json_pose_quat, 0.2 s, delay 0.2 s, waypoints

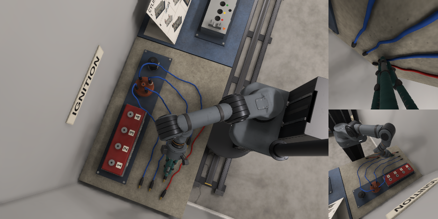R 371 424 872, 2 75 -67, -2 -67 -75, 13. Base. Camera 385 347 2286, 7 -16 -98, -95 -32 -2
{"arm": {"position": [0.371, 0.424, 0.872], "rotation": [0.408, -0.913, 0.015, -0.004], "gripper": 0.013}, "base": [0.000, 0.000, 0.000]}

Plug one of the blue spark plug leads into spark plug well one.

{"arm": {"position": [0.379, 0.424, 0.905], "rotation": [0.406, -0.913, -0.024, -0.026], "gripper": 0.000}}
